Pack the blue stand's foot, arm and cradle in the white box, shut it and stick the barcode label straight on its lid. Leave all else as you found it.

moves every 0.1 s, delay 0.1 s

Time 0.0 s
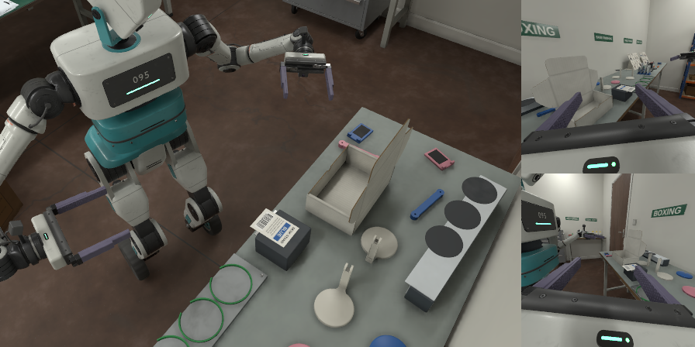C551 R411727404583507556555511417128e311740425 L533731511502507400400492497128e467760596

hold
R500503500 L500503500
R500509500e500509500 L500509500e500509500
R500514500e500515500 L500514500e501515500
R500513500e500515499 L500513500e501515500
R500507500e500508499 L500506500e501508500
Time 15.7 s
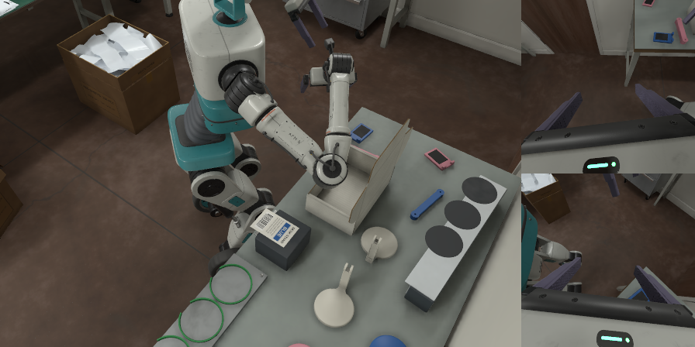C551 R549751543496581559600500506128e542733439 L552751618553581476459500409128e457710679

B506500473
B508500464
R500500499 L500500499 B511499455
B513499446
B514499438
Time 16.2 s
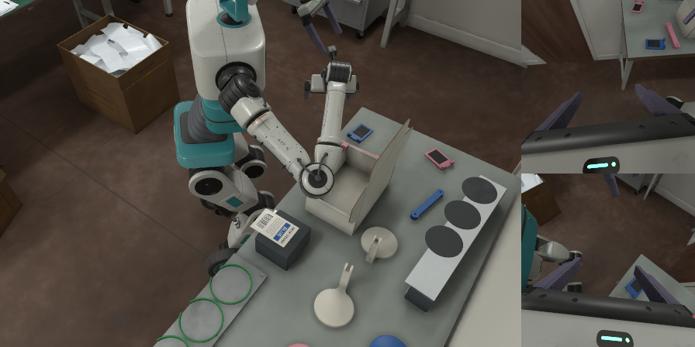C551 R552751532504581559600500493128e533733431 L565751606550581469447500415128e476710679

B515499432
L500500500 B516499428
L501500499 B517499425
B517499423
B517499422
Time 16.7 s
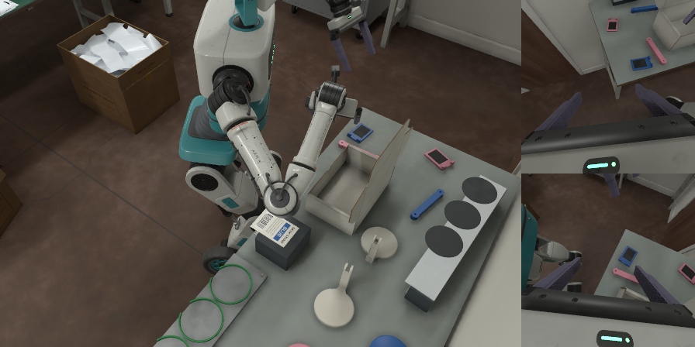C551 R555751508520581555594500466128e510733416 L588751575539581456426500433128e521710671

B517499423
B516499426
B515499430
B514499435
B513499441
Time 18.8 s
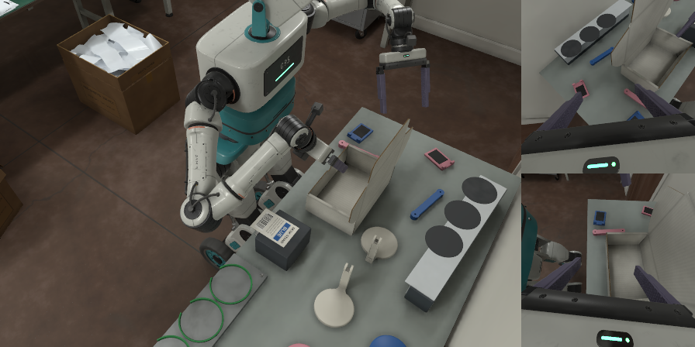C551 R545751468543581540569500427128e460733406 L609740506511581442402500481114e596710618

L519469466501508500483
L519476461500508499500
L519484458500508499490
L519493456500507500500
L517500454500507500491
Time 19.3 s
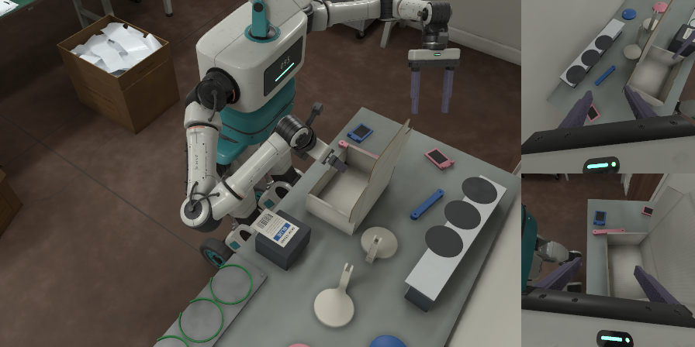C551 R545751468543581540569500427128e460733406 L620727486501582442400499497076e605706593

L516508453499507499500
L514515454499506499490
L510523457500506499500
L506529461500508499500
L502536467499509499500
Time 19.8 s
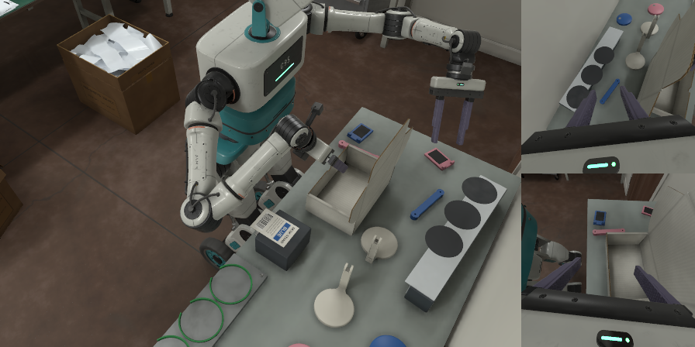C551 R545751468543581540569500427128e460733406 L626734461492582443401499512057e605705566

L497542473499509499500
L492546480500508499500
L488546487500508499500
L489538492500507500500
L492528495500505500500
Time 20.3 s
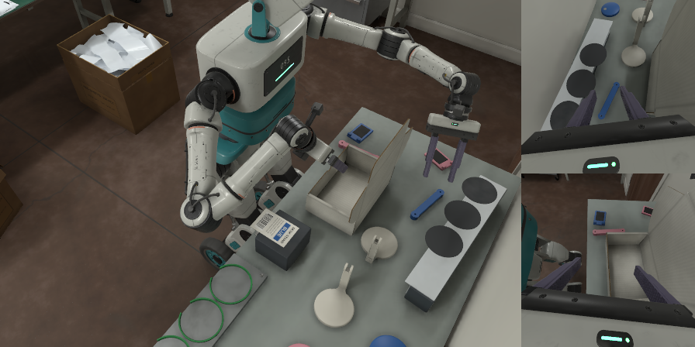C551 R545751468543581540569500427128e460733406 L622757449483582446404500529057e601714553

L495515497
hold
hold
hold
hold
L497504490500498500510
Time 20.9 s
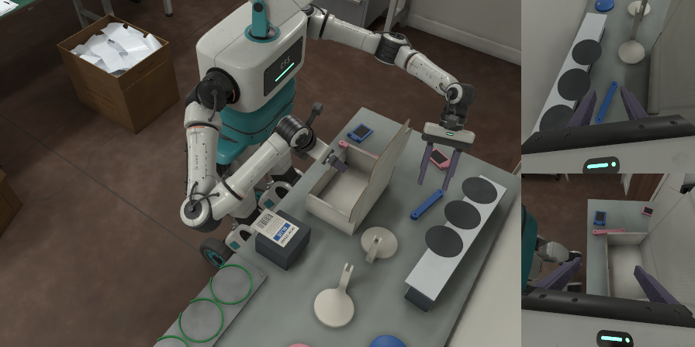C551 R545751468543581541569500427128e460733406 L621763448482582446405500532057e601718551

L493510481500496500500
L494525485500497500500
L498538496
L501538501
L501531500
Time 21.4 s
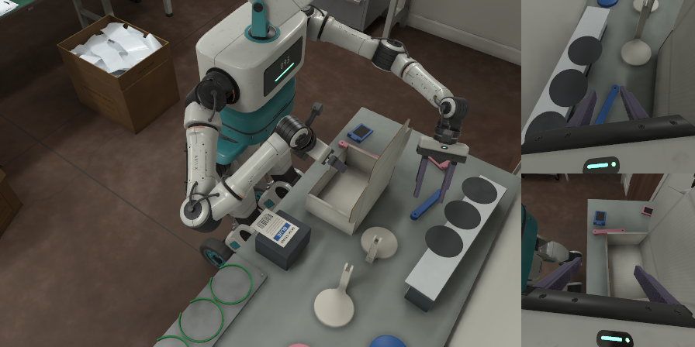C551 R545751468543581540569500427128e460733406 L619773443484582445404500528057e598722548

L500525500
L500521500
L500512500
hold
hold
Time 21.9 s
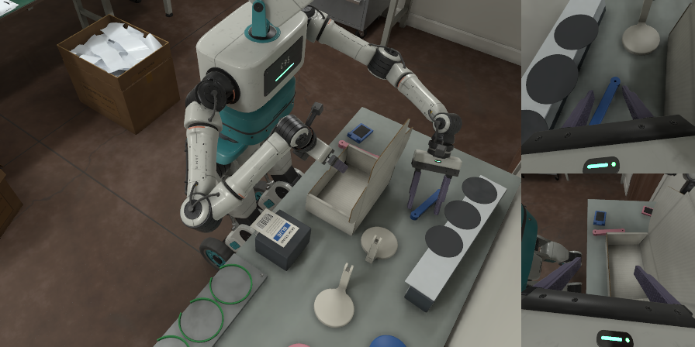C551 R545751468543581540569500427128e460733406 L619786443484582445404500528067e596728547

L499500500500500500460
L500500500500500500460
L500500500500500500460
hold
L500500500500500500460
L500500501500500500466
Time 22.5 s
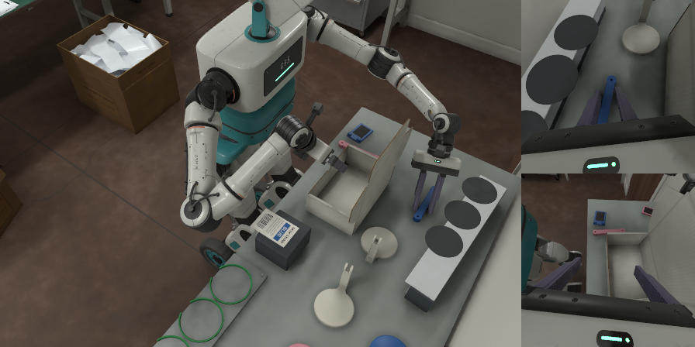C551 R545751468543581541569500427128e460733406 L619785443484582445404500528027e596728547

L500500500
hold
hold
hold
R502500490500505500500 L501485501
R503500479500511500500 L502469503
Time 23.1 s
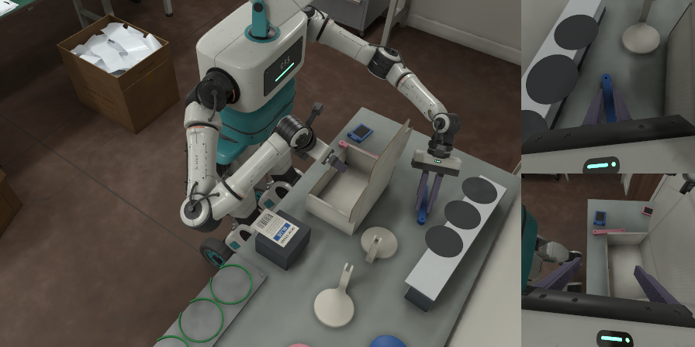C551 R545751468543581541569500427128e460733406 L619785443484582445404500528021e596728547

R504500473500515500500 L509460509500503500500
R505500471500517500500 L516460517499506501500
R505500474500515500500 L522462524498508502500
R503500480500511500500 L525465529498509502500
R501500489500506500500 L523466533499509502500
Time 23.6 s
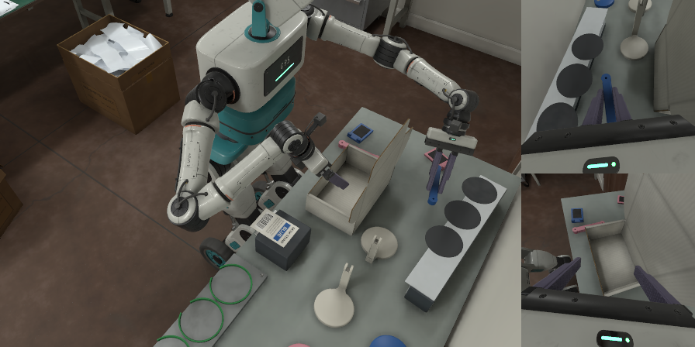C551 R547751455552581528548500412128e452731406 L625766450479581445406499535021e600719550

L518467536499509501500
R500500500 L508471542499508501500
L497476546499507501500
L485483547500506501500
L475489546500504501500
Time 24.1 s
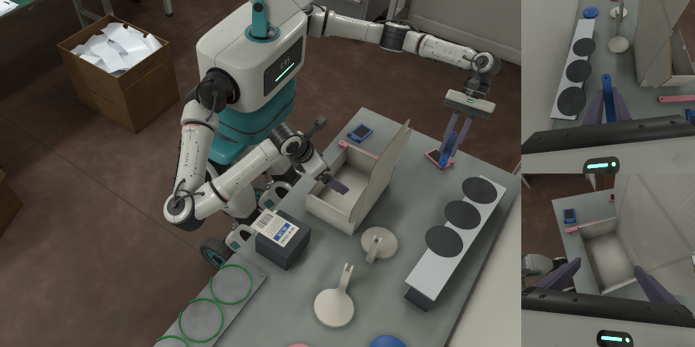C551 R548751452553581526543501410128e451730406 L632749471469579447413499549021e604712562

L470493545500503501500
L468494544500503501500
L467495543500503501500
L466495542501503501500
L462496539501503501500
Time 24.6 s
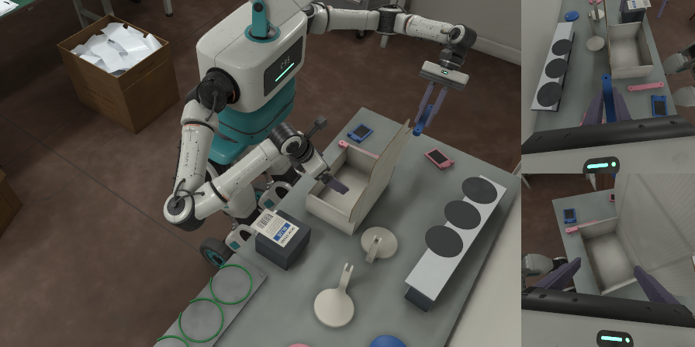C551 R548751452553581526543501410128e451730406 L617744496466579448416500554021e604717592

L457498534500503501500
L452501521501503501500e489497531
L449505506501503500500
L452509488501503500500
L457511474
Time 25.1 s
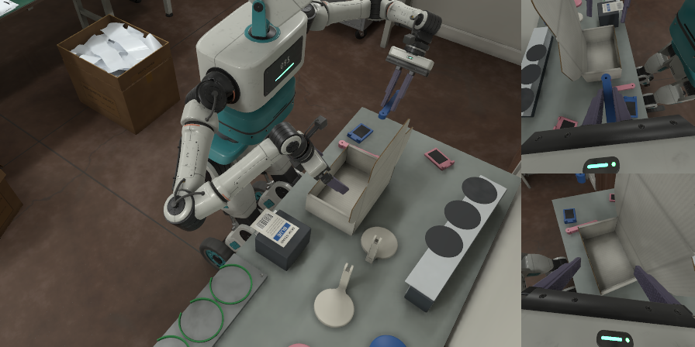C551 R548751452553581526543501410128e451730406 L593744510464580451419500558021e599716611

L463512463501501500500
L468513458
L472513455
L474513455500500499500
L475513455
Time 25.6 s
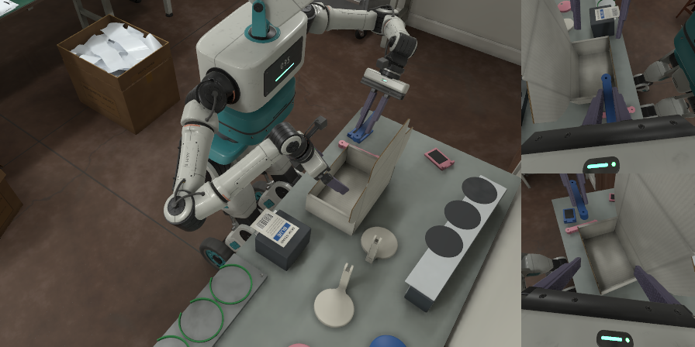C551 R548751452553581526543500410128e451730406 L573751490464581453420499560021e604721593

L475512454500499499500e501502453
L475512454
L476512456
L480510463500500499500
L485507472
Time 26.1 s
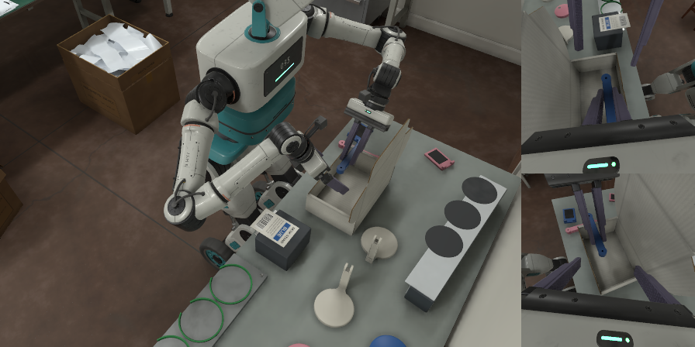C551 R548751452553581525543500410128e451730406 L560758466465582454420499560021e604723566

L492504485
hold
hold
hold
L501512504
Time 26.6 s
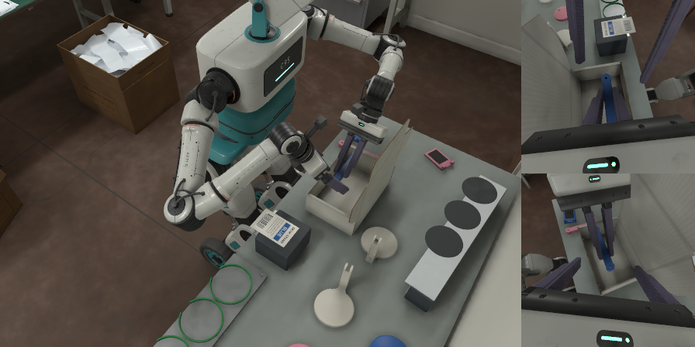C551 R548751452553581526543500410128e451730406 L556760458465582454420500560021e602723558

L502525507
L500534507
L497537505
L496533504
L497525503
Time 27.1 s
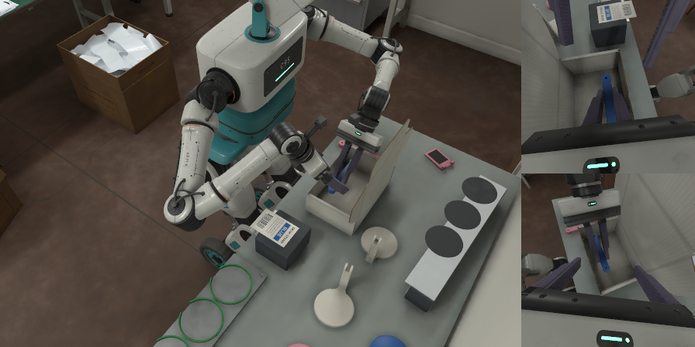C551 R548751452553581526543501410128e451730406 L555774461465582454420500560021e601730562

L498521502
L499518501500501500510
L499511501
hold
hold
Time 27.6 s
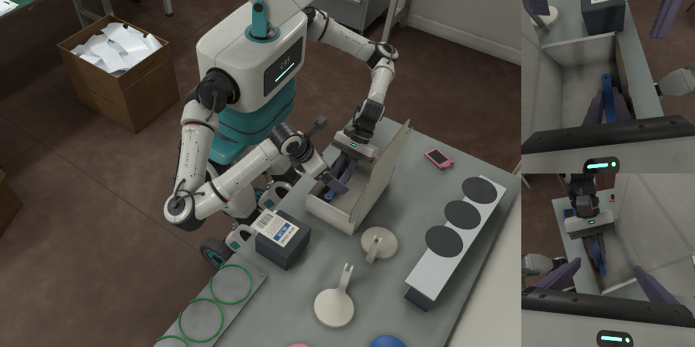C551 R548751452553581526543501410128e451730406 L554784462465582454421500561021e599736564

hold
hold
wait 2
R496498484499505500500 L501484499
R493495467499511499500 L502467498
R490493455500515499500 L503456497
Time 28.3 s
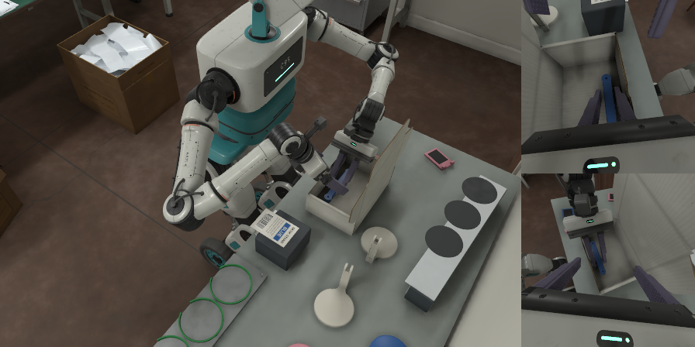C551 R547751449554581524540500408128e449729406 L554782462465582454421500561031e600735564

R488493450500517499500 L505452498500499500500
R487493448500517499500 L508453506500498500500
R487493447500517499500 L510460517500497500500
R489493447499518499500 L513475532500494500500
R490493447499518499500 L515488544500492500500
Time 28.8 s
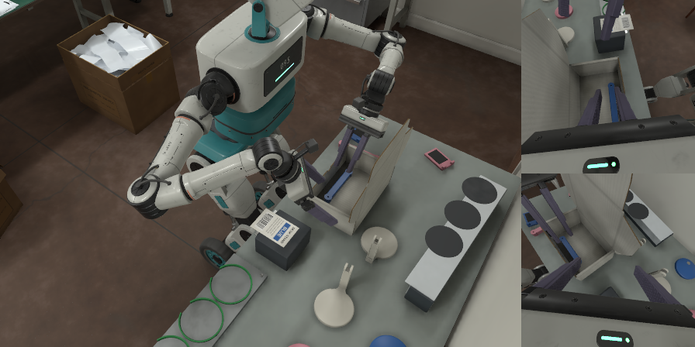C551 R541747422560580506510500401128e430717409 L558757464466582453419500558031e603723564

R495495446499517499500 L515494549500492501500
R500498446500517499497 L514495549500492501500
R506501446500517500500 L514495549500492501500
R511502447499516500496 L514495548500493501500
R517505449499516499500 L512496540500494500500e487489550
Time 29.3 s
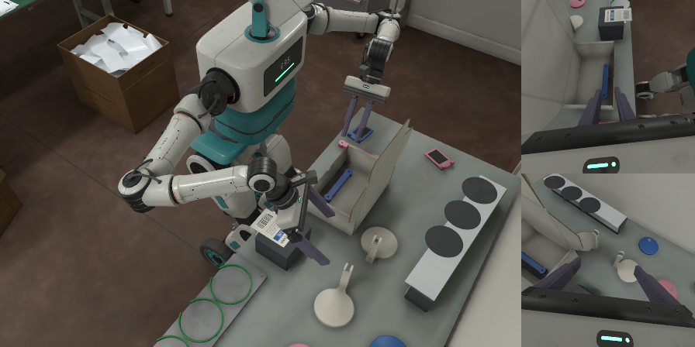C551 R539745392560579486478500403125e428715409 L566752490474581448411500545031e604720594

R520508450499516499500 L508498530500495500500
R523512452499516499500 L504499516
R525515455499517499500
R527517458498518499500
R528519460498518499500
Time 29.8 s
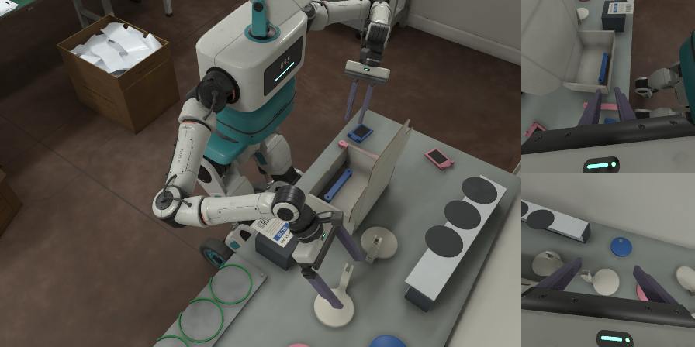C551 R550750365554578469449500414124e447726406 L569751504478581445408501538031e598717612

R529520462499518499500
R529520465499518499500
R524517471498515499500
R518512479498511499500
R511506489 L500500500
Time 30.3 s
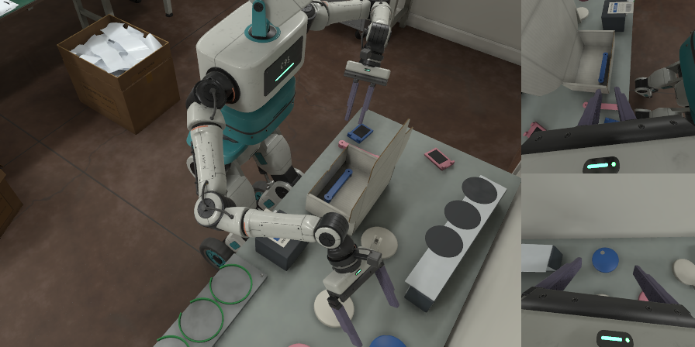C551 R564761345542577452425500434124e471731407 L569751504478581446408500538031e598717611

hold
hold
R501500501500500500500
hold
hold
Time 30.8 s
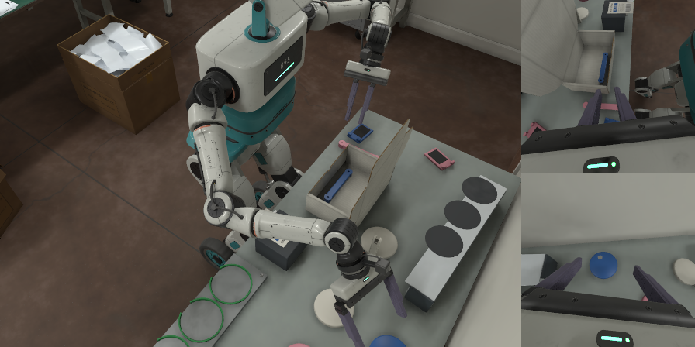C551 R567762342540577450421500438124e475731407 L569751504478581446408500538031e598717611

hold
hold
R505511496
R511522492
R515531489
R515532488
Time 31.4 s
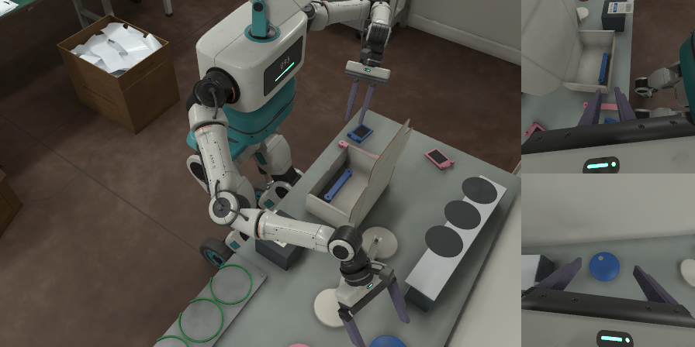C551 R571769340540577450422500438124e478732408 L569751504478581446408500538031e598717611

R511529490
R507525493
R504522496
R502518497
R501511498
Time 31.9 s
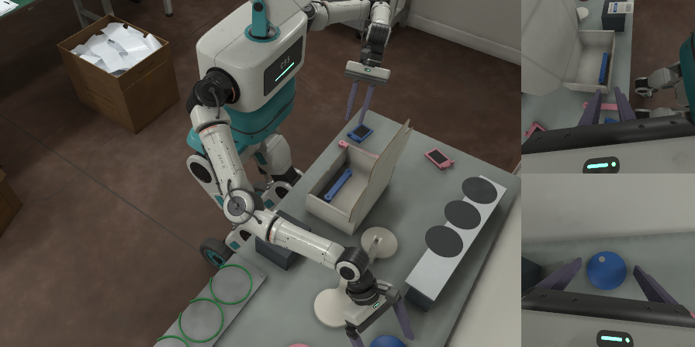C551 R575784336540577450422500438124e486735412 L569751504478581446408500538031e598717611

hold
hold
R500499500500500500460
R500500500500500500460
R500499500500500500460
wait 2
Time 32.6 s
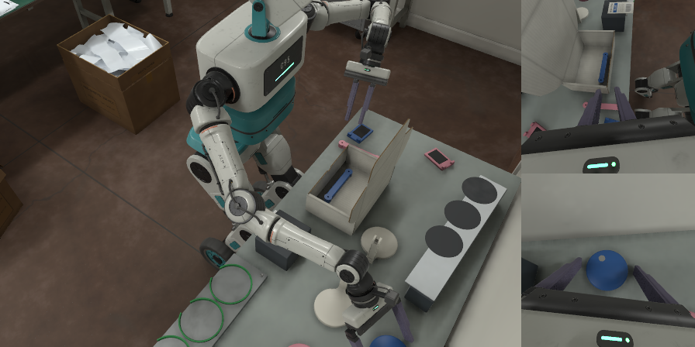C551 R575785336540577450422500438123e487735412 L569751504478581446408500538031e598717611

R500500500500500500460
R500500500500500500490
R500500500500500500490
R500500500500500500490
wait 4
R500485500
R498469502
R494458510500498500500
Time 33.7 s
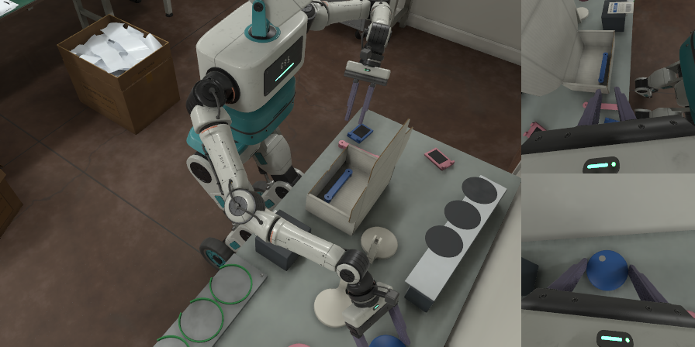C551 R575783336540577450422500438099e487735412 L569751504478581446408500538031e598717611

R489457519500497500500
R484458526501496500500
R481460531501495501500
R480462534501494501500
R479464535501494501500
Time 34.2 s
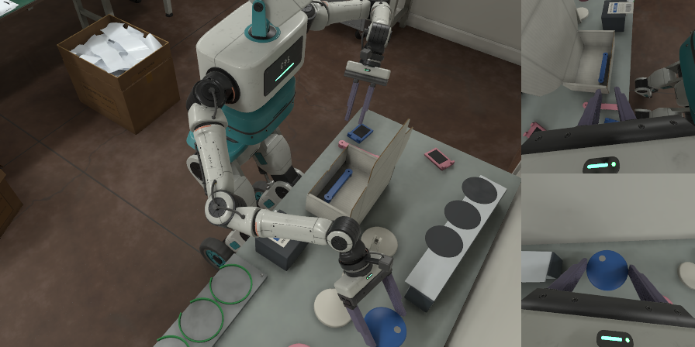C551 R569760346542577452425500433099e474731407 L569751504478581446408500538031e598717611

R477470538501493501500
R475477542502492501500
R473485545502492502500
R472491546502492502500
R472498547502492501500
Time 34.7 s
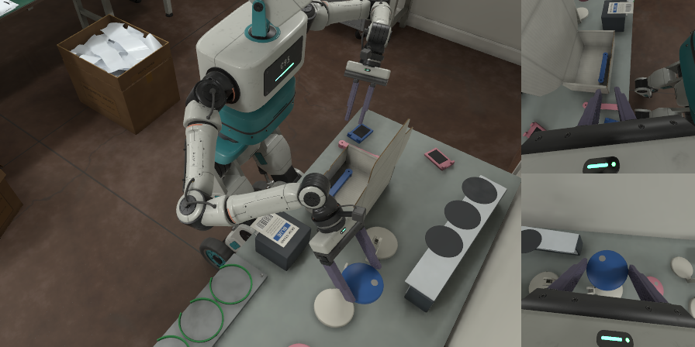C551 R555746368547578459435499424099e458727405 L569751504478581446408500538031e598717611

R472504548501492501500
R472509547501492502500
R473512545502492502500
R477512538502493501500
R483509529502495501500
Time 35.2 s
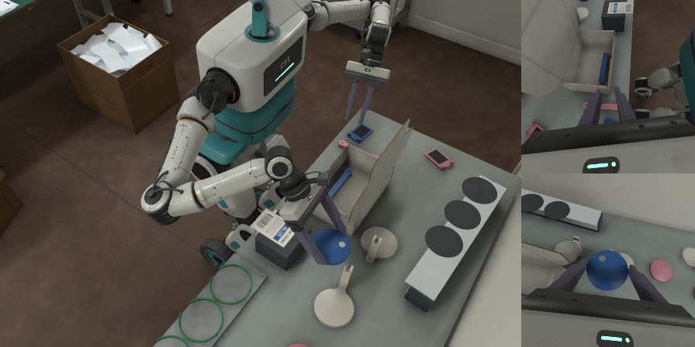C551 R540748393550580468447499415099e436722407 L569751504477581446408500538031e598717611

R491505516
hold
hold
hold
B499500500
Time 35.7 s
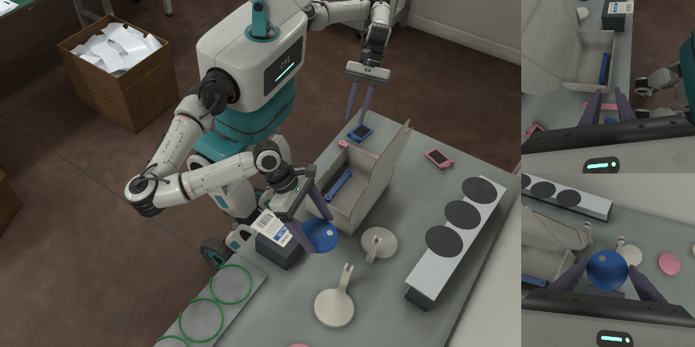C551 R535751401551581471450500413099e430717409 L569751504478581446408500538031e598717611

B490500498
B475500494
B461500491
B454500489
B456501489
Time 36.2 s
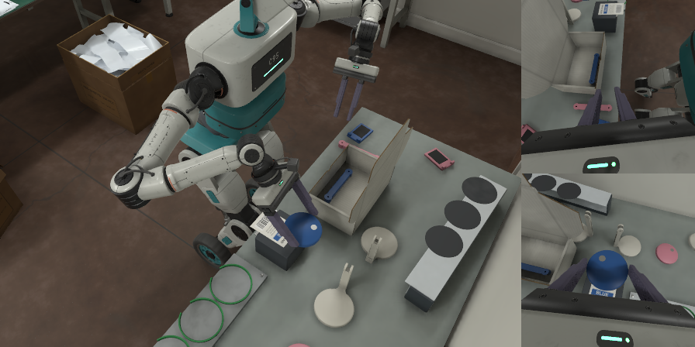C551 R522751407550581470449500414099e420717415 L559751509476581446408500540031e592717615

B466501492
B483500496
hold
hold
hold
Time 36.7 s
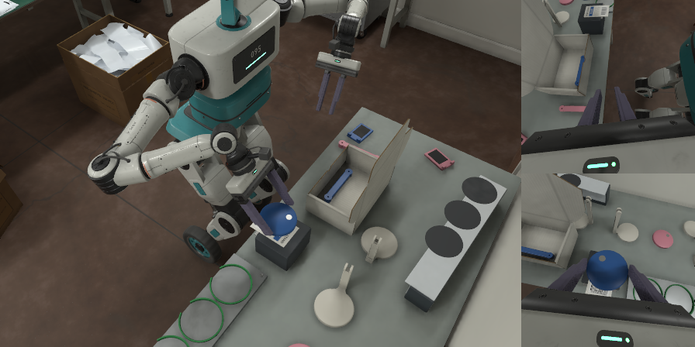C551 R510751413550581469447500415099e404717426 L548751514476581447409500542031e581717621

hold
hold
hold
R511501508
R523503517499501499500
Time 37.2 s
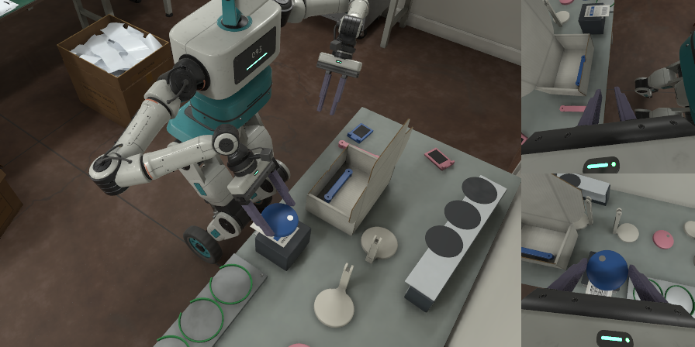C551 R511751413549581469447500415099e405717425 L548751514476581447409500542031e582717621

R533505522499502499500
R538506525499502498500
R539506527
R539506528499501498500
R539505527499501498500
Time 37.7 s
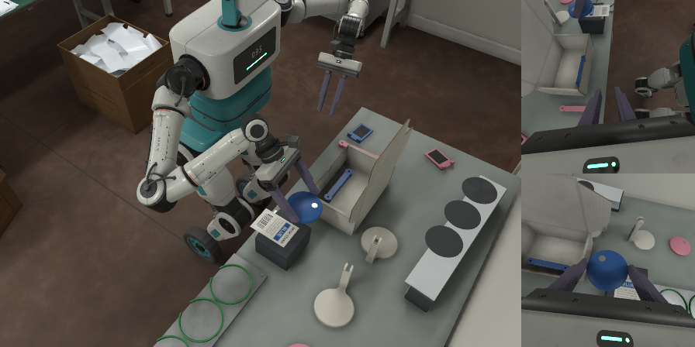C551 R530754427550580466445500417099e431733422 L548751514476581447409500542031e582717621

R539506527499501499500
R538506527499502499500e546497505
R538506528499502498500e541486503
R538505527e539484505
R536505526500501498500e538488509
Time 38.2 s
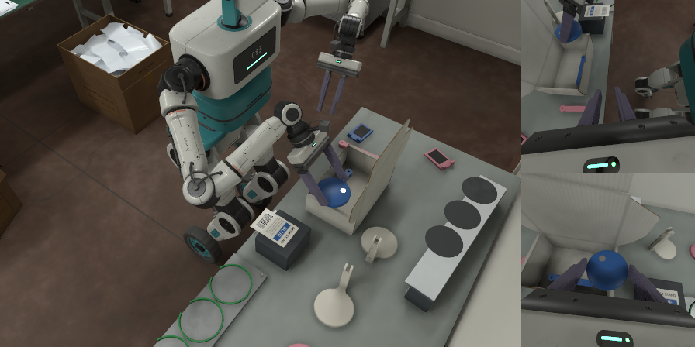C551 R551758442551578463442499419099e459735425 L548751514476581447409500542031e582717620

R530504521e530489508
R522503515500500499500e522488506
R511502508500500499500e511492503
Re502496500
hold
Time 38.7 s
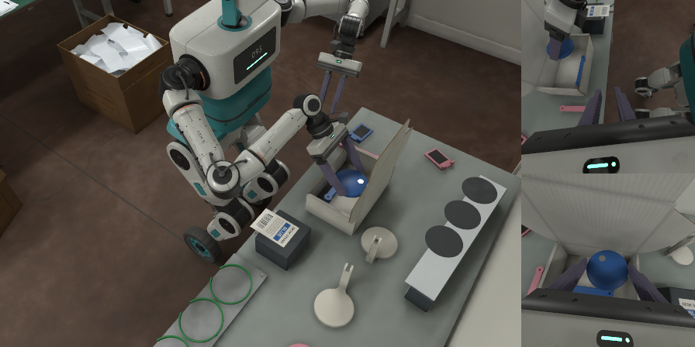C551 R563760450552577462440500420099e474729429 L548751514475581447409500542031e582717621

hold
R501512498
R502525496
R503534494
R503536494
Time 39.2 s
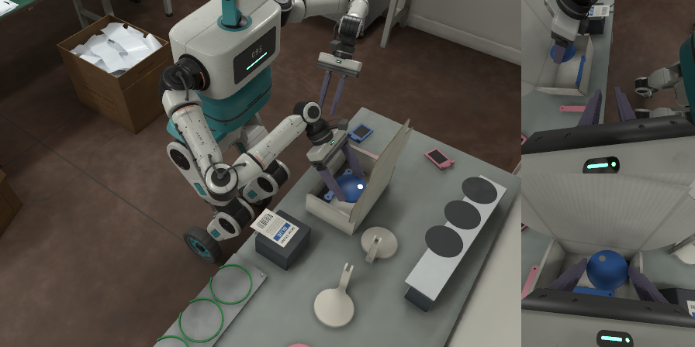C551 R564767449552577462441500420099e472731429 L548751514475581447409500542031e582717621

R502531496
R502524497
R501519497
R501517498500500500510
R501510499500500500509
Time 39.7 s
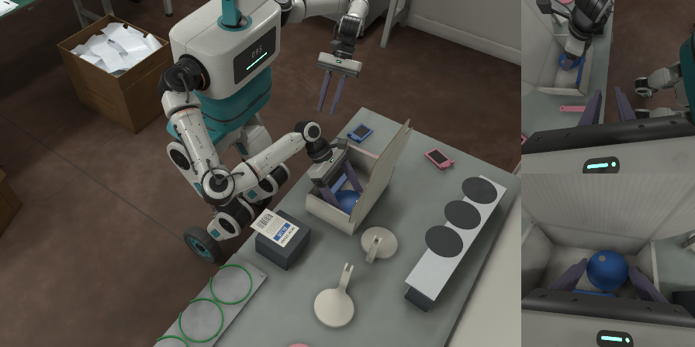C551 R565782447552576462441500420099e469738430 L548751514475581447409500542031e582717621

R500503500
hold
hold
hold
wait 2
R499483502 L512504504501503500512
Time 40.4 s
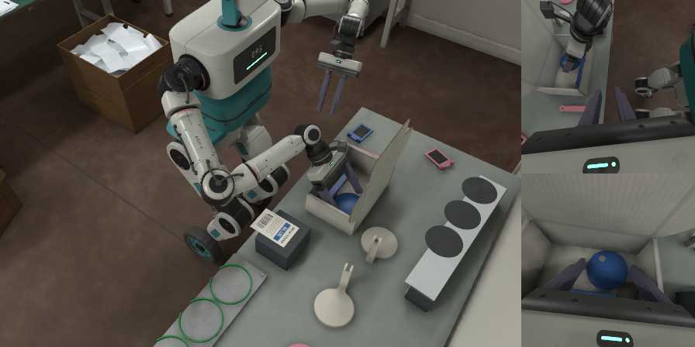C551 R565784447552576462441500420108e468739431 L548751514475581447409500542031e582717621

R499466503 L525508508501506499529
R498455505 L534510512502508499500
R496451508 L539512514502509498538
R494454511500496501500 L542513514502509498500
R492461514500492501500 L542513514503510498500
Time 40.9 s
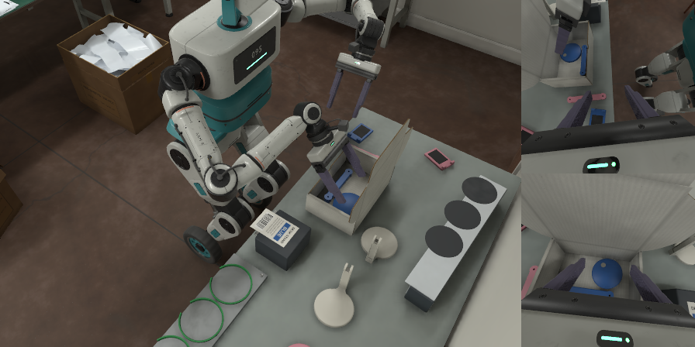C551 R564763450552576462442500419108e472732429 L565756520470583452416500554079e580718625

R490474516500488501500 L541512514503510498500
R489487517501484501500 L538512513502509498500
R489492518501482502500 L532510511502507498500
R489493517501482502500 L523507508502505498500
R490494515501485501500 L512504504501503499500
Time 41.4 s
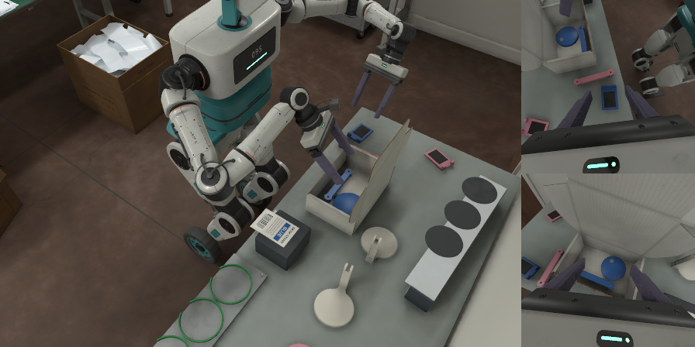C551 R558752459559578478466499406108e468726425 L585762527465585461425500567079e581719622

R492496511500489501500
R496498506500494501500
hold
hold
hold
hold
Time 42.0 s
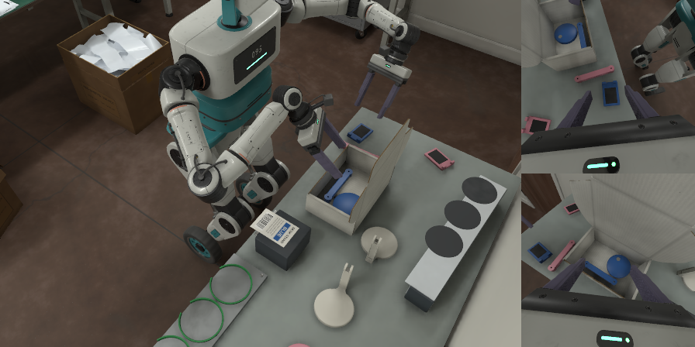C551 R555751463560579487479500402108e464725423 L586763528465586462427500568079e581720621

L498512498500501500500
L495524496
L492532496500501500500
L492533496500502500500
L493530496
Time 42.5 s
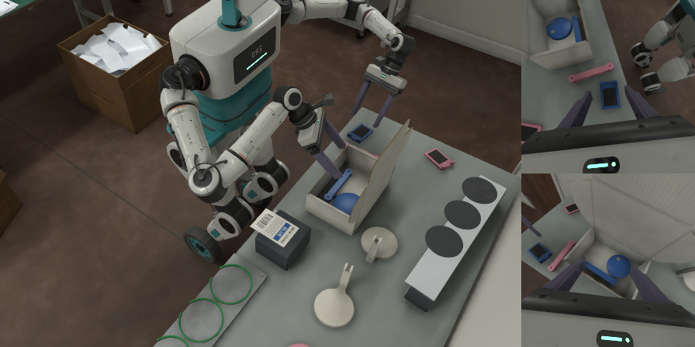C551 R555751463560579487479500402108e464725424 L584773526464586463428500569079e581723621

L496525496
L497520497
L498517498
L499510499
hold
